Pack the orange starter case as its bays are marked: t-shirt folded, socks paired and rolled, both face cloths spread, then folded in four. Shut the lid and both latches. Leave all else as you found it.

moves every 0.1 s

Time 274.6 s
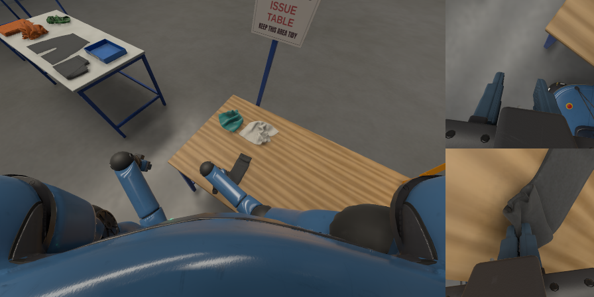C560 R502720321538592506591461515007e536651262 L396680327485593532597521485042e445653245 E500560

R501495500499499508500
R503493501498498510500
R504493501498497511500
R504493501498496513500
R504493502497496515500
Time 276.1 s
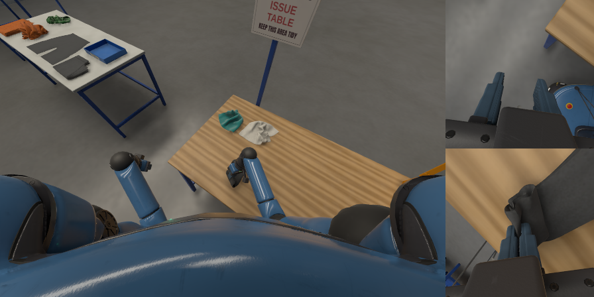C560 R510712324465593485585538536007e549653255 L396680327485593532597521485042e445653245 E500560

R507499503494494512500
R507499504494494512500
R507500503494495511500
R507500503495495509500
R508501503495494508500
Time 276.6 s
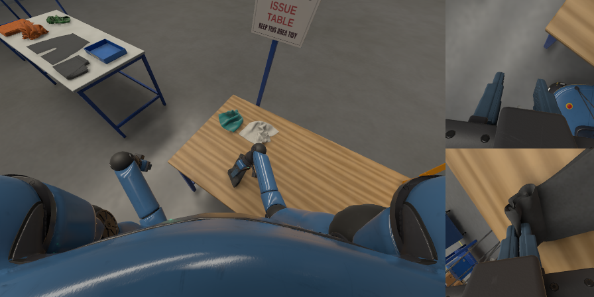C560 R513712326449581471571559539007e550652264 L396680327485593532597521485042e445653245 E500560

R508501504495494508500
R507502504495494508500
R508503504495494508500
R508504504495494507500
R508504503496495505500
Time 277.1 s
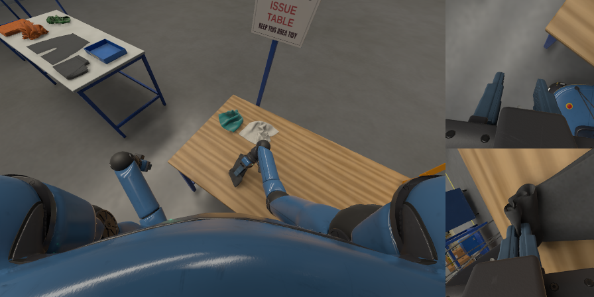C560 R517713328442570459557571540007e552648277 L396680327485593532597521485042e445653245 E500560

R505502502498497503500
hold
hold
hold
hold
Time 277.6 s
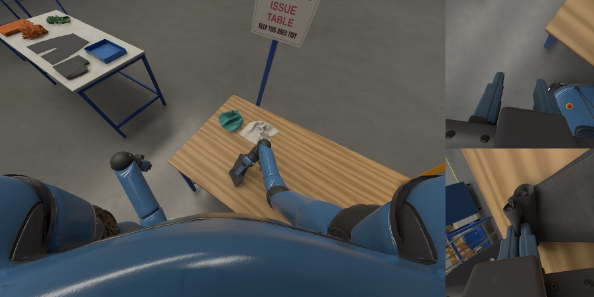C560 R519714329441567455553574540007e552647280 L396680327485593532597521485042e445653245 E500560

hold
hold
hold
hold
hold
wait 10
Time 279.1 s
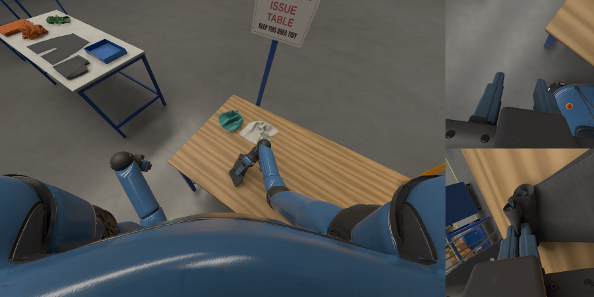C560 R519714328441567455553574540007e552647280 L396680327485593532597521485042e445653245 E500560

R501501502500498501500
R503502505499496501500
R504502506499496501500
R504502505500496501500
R504502504500496500500
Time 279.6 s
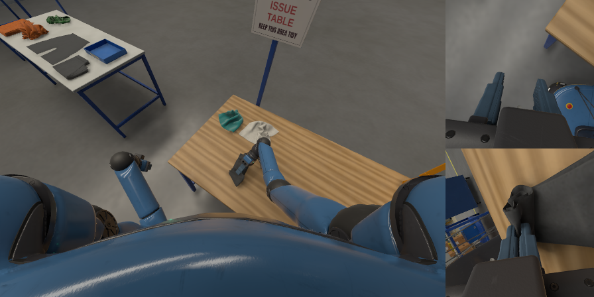C560 R521715330443566451550575543007e553644286 L396680327485593532597521485042e445653245 E500560

R503502504500496500500
R503503504500497500500
R503505503500497500500
R502505504501497500500
R502505504501497499500
